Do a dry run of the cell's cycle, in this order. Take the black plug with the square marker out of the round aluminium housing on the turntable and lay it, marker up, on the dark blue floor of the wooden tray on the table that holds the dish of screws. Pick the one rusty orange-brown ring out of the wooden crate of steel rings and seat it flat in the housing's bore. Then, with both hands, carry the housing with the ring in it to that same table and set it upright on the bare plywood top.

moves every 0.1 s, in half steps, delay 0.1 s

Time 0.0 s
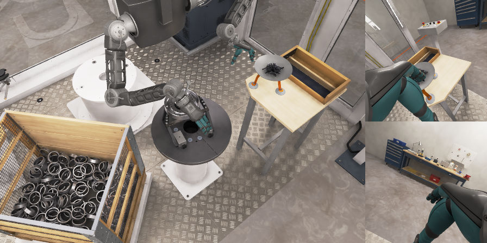C556 R517775435529596498560480423096t515488623i521606624m504606625r487607622e409774476 L578774540503599486403500477096t515512623i521394624m504394625r487393622e590686611

hold
R500498500
R502494499497500499500
R501486497494498499500e493486486
R501476494492498498500e485474474
R498466489489498498500e479464466
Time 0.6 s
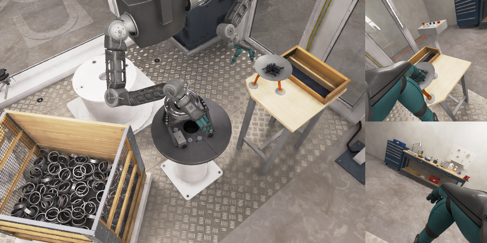C556 R517773435529595496561478423096t515488623i521606624m504606625r487607622e409773475 L578774540503599486403500477096t515512623i521394624m504394625r487393622e590686611

R497460488489498498500e476454461
R491456487487498499500e469444458
R487452485484498498500e463434455
R480454482484500498500e456426457
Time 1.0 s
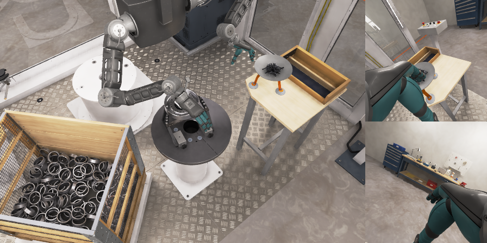C556 R517765432531594488561471426096t515488623i521606624m504606625r487607622e404764467 L578774540503599486403500477096t515512623i521394624m504394625r487393622e590686611

R471454479486502497500e447418461
R460454474487504499500e440412468
R450458469490506500500e437410478
R440460465492508498500e430408489
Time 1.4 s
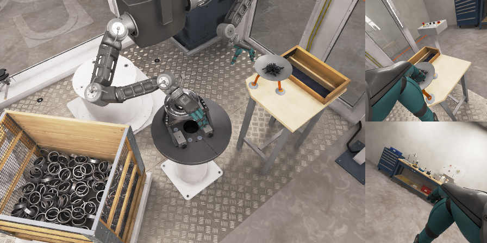C556 R511755427531592478560463429096t515488623i521606624m504606625r487607622e393747459 L578774540503599486403500477096t515512623i521394624m504394625r487393622e590686611

R429464463495512496500e423408501
R419466463498514494500e421414515
R412468463500516493500e421420527
R407470466503520491500e419432538
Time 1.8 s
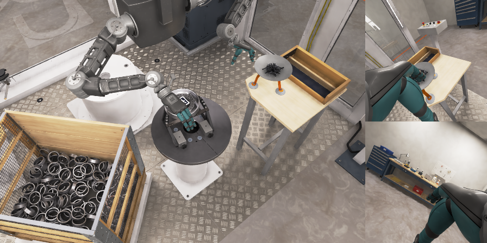C556 R496747419531590471553458426096t515488623i521606624m504606625r487607622e377728459 L578774540503599485403500477096t515512623i521394624m504394625r487393622e590686611

R404474468505522489500e424442544
R406478475508522487500e430456550
R411480478509520484500e434470556
R416484482510520483500
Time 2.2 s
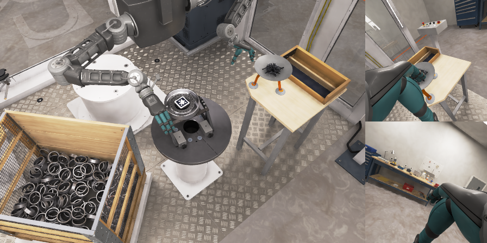C556 R476741413534589469537457418096t515488623i521606624m504606625r487607622e361716468 L578774540503599485403500477096t515512623i521394624m504394625r487393622e590686611

R424488488510518483500
R435490493509516484500e459494550 Le501500502
R445492496507514486500
R456492499507512486500
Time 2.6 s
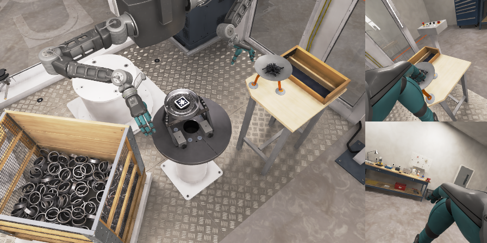C556 R460739410541586470521459411096t515488623i521606624m504606625r487607622e350712480 L578774540503599485403500477096t515512623i521394624m504394625r487393622e590686611

R467500498506510491500
R483500500503506493500
R493500500
hold
